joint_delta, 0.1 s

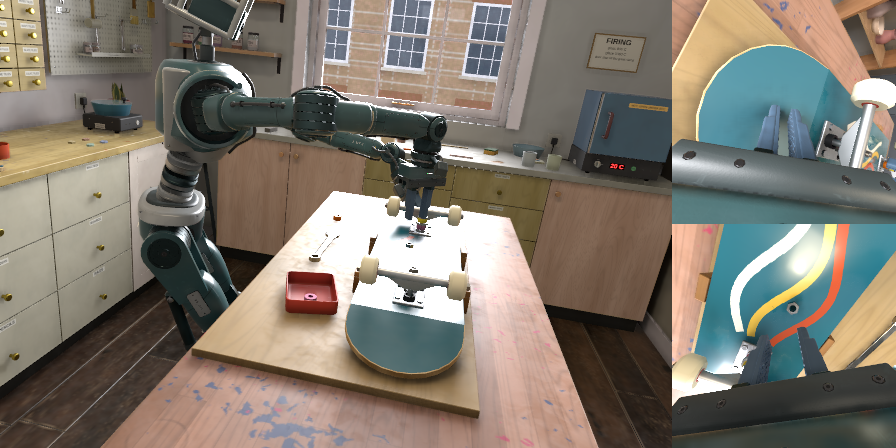R joints 104 54 -108 78 -80 85 -83, 526 -373 142, 0 0 -100, -96 -27 0, 33. L joints 74 -12 -79 32 -94 43 -150, 640 -170 70, 35 -60 -72, -20 -80 56, 12. Torso joints 417. Base. Camera 48 -1445 492, 24 91 -32, 97 -22 10

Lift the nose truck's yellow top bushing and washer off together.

R503446498457517506677500 L498496501491502501494501 B500500500
